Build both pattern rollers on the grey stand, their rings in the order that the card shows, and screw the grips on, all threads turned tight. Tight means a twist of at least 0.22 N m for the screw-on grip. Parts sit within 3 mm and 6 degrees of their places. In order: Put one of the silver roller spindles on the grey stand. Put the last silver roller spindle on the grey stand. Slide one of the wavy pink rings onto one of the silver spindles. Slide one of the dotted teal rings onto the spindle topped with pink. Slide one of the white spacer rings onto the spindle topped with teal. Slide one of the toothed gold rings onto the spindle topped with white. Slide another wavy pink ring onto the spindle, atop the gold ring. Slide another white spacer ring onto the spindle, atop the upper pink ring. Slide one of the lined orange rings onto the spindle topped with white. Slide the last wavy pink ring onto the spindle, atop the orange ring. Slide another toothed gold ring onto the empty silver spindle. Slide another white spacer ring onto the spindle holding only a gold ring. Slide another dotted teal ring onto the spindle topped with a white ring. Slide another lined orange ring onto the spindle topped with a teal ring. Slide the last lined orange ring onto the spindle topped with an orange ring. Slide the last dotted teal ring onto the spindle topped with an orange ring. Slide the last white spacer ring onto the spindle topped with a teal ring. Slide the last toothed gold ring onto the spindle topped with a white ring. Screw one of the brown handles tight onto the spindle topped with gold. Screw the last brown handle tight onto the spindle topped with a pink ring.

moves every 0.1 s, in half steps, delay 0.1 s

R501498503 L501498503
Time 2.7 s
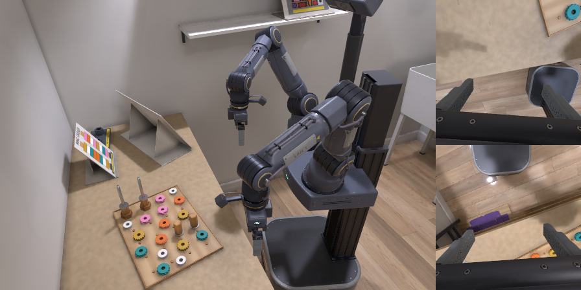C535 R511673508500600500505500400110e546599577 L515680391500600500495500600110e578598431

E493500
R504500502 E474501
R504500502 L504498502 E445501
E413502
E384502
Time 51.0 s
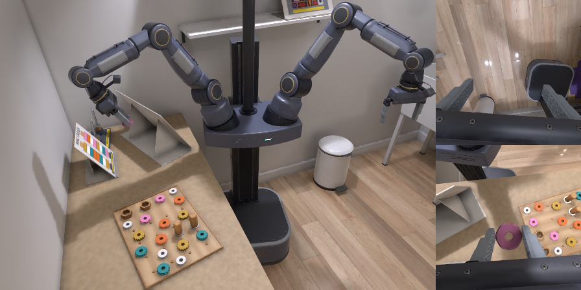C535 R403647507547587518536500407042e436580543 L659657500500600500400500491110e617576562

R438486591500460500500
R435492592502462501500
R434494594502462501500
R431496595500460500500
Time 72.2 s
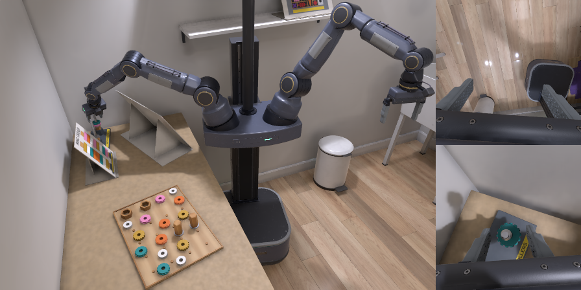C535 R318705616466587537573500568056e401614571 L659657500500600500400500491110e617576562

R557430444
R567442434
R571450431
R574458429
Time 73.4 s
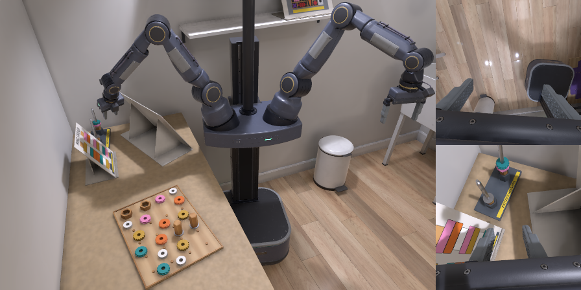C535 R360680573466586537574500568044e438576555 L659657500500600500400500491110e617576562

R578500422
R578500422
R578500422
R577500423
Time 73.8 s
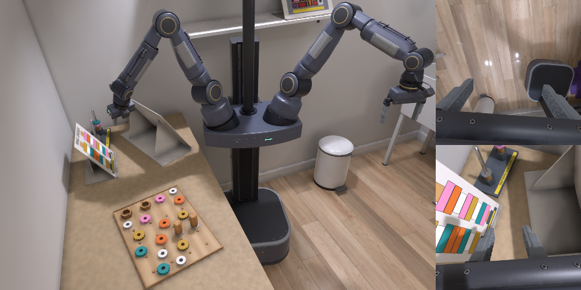C535 R376680556466586537574500568044e445572558 L659657500500600500400500491110e617576562

R577500423
R578500422498502499500
R578502422
R575508424
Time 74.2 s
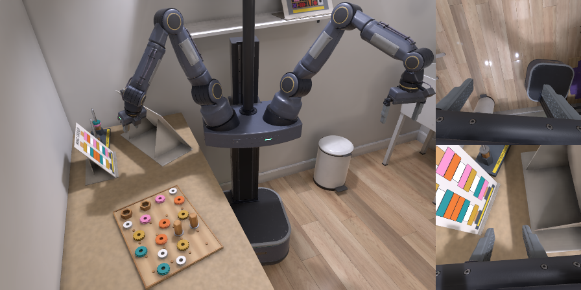C535 R393680540466586537574500567044e447571559 L659657500500600500400500491110e617576562

R575516424
R574528426
R572540429
R566552436
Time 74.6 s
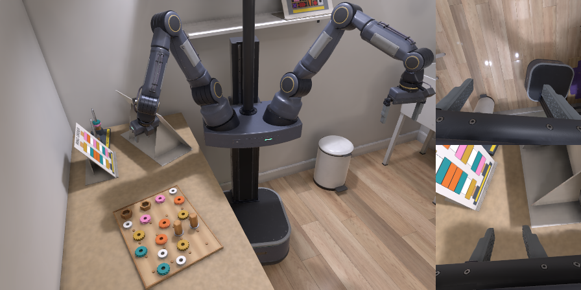C535 R409683523466587537574500567044e445573551 L659657500500600500400500491110e617576562

R563560438
R559568441e491542407
R557574444e495550407
R553576447
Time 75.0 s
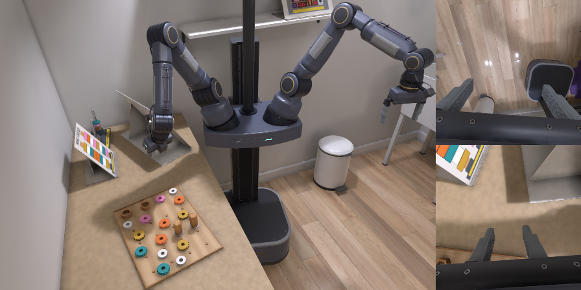C535 R422695510466586537574500567044e443580533 L659657500500600500400500491110e617576562

R554578445500502500500
R549572451
R542570459
R527552476
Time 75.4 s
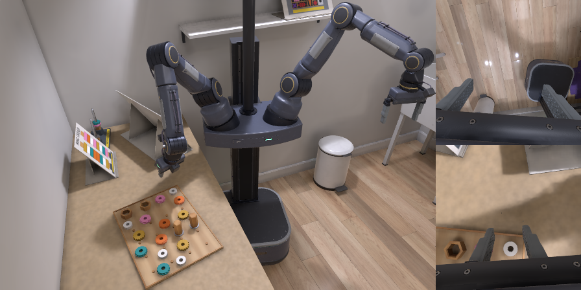C535 R433711498466586538575500566044e445592513 L659657500500600500400500491110e617576562

R513534489
R504516497
hold
hold
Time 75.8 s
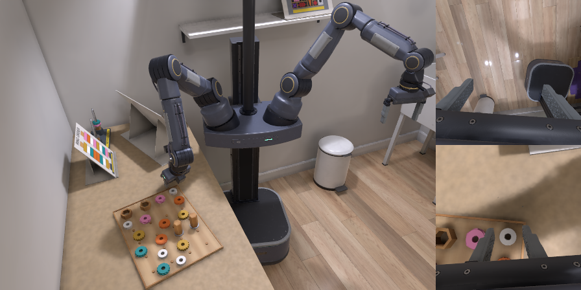C535 R437720495467586538575500566044e447599506 L659657500500600500400500491110e617576562

hold
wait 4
R497508501
R496518498
R497532496
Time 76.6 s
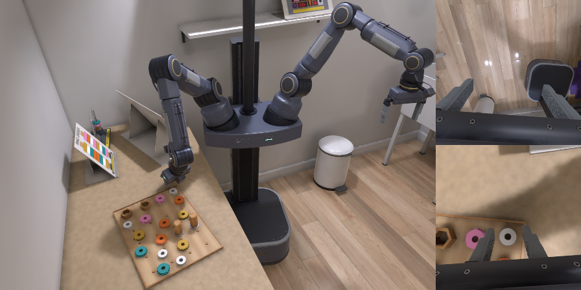C535 R437720495467586538575500566044e447599506 L659657500500600500400500491110e617576562

R499542497
R498536499
R499524502498500499460
R499510502498500499460
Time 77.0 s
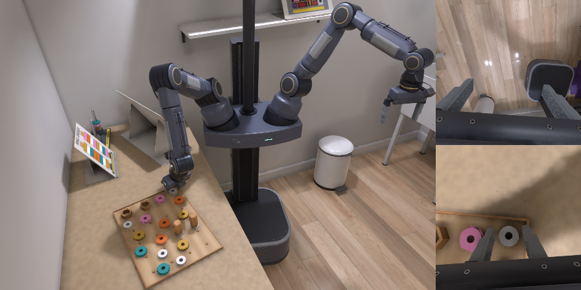C535 R437728494467586538575500566044e447605501 L659657500500600500400500491110e617576562

R499504502500500500460
R499502502500500500460
hold
hold
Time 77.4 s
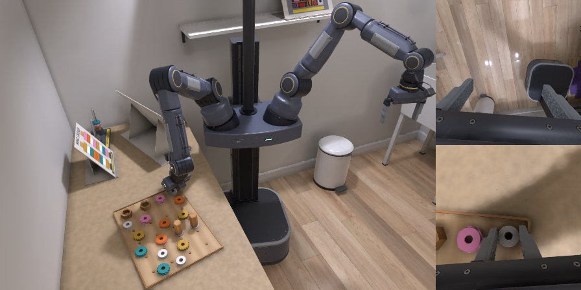C535 R437729494467587538575500566033e447606500 L659657500500600500400500491110e617576562

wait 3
R499488502
R498476504
R489464512
R476458528
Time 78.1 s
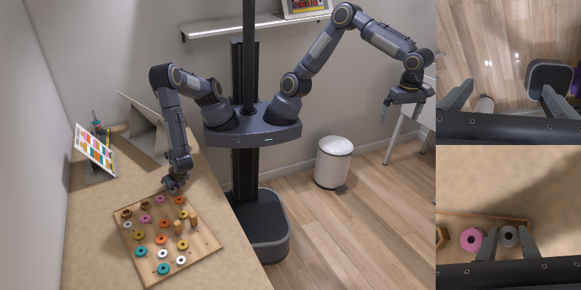C535 R436726494467587537575500566033e447604502 L659657500500600500400500491110e617576562

R454460548
R436464565
R427468577
R426470579500498500500
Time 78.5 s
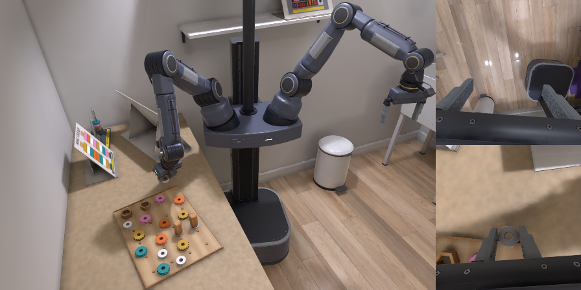C535 R426718505467587537575500566033e443596511 L659657500500600500400500491110e617576562

R426474579
R425474576
R425472576
R425472576
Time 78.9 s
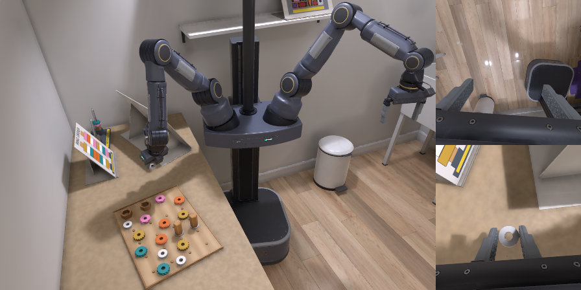C535 R410713521467587537574500567033e438589523 L659657500500600500400500491110e617576562

R426474579
R427474577
R426472579
R427472577
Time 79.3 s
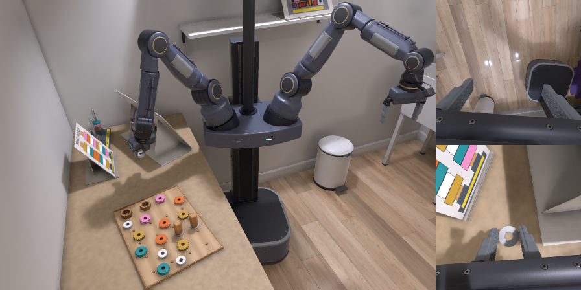C535 R395707537467587537574500567033e434584535 L659657500500600500400500491110e617576562

R427472577
R428474575
R425474576
R425472576
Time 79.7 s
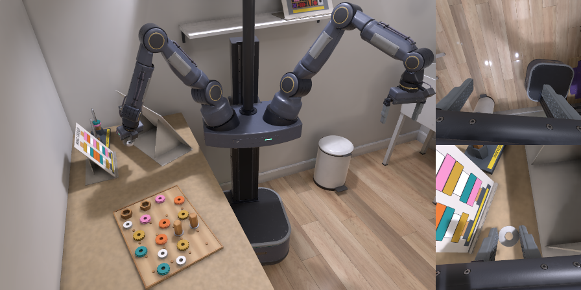C535 R380702553467587537574500567033e433582544 L659657500500600500400500491110e617576562

R426472579
R427472577500498500500
R427472577
R427472577
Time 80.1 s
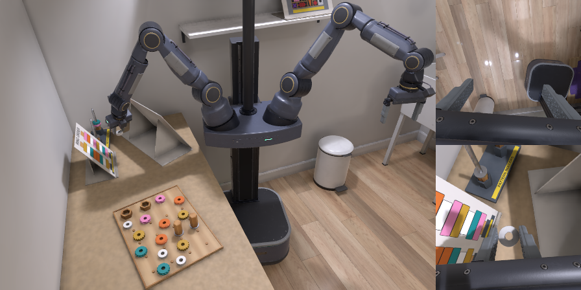C535 R364696568467587537574500567033e430582550 L659657500500600500400500491110e617576562

R426474579
R426474579
R427474577
R425472576
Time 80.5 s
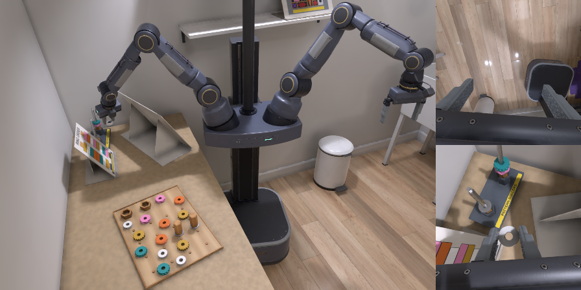C535 R348691585467587537574499567033e424585556 L659657500500600500400500491110e617576562

R427472577
R427472577501498503500
R426474579
R428476575
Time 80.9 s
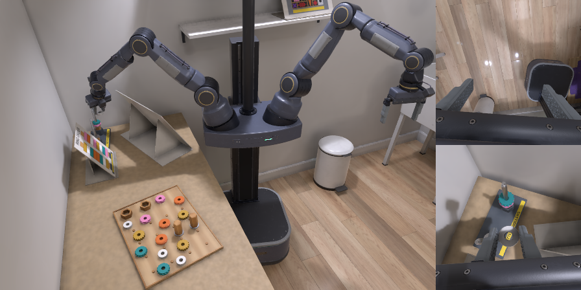C535 R333685601466587537574500568033e417591564 L659657500500600500400500491110e617576562

R432480572
R440488565
R457500547
R477508526
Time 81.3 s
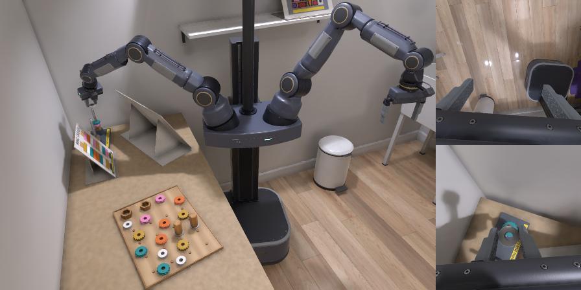C535 R319682615466587537574500568033e409600573 L659657500500600500400500491110e617576562

R490506510
hold
hold
hold
hold
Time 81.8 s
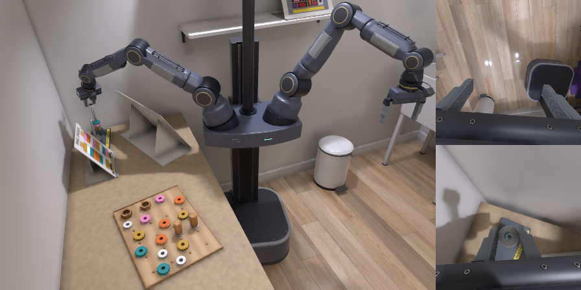C535 R317684617466586537573500568033e407604575 L659657500500600500400500491110e617576562

hold
R503498499
hold
R501498498
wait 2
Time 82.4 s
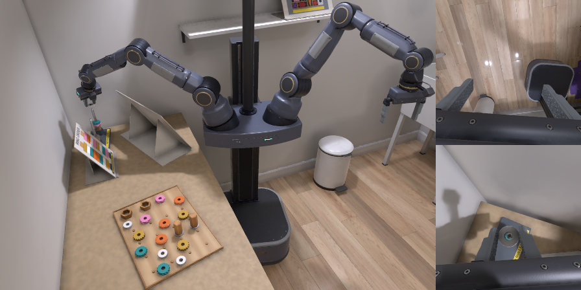C535 R317683616466586537573500568033e407604575 L659657500500600500400500491110e617576562

R504508502
R503518504
R501528503
R500536500
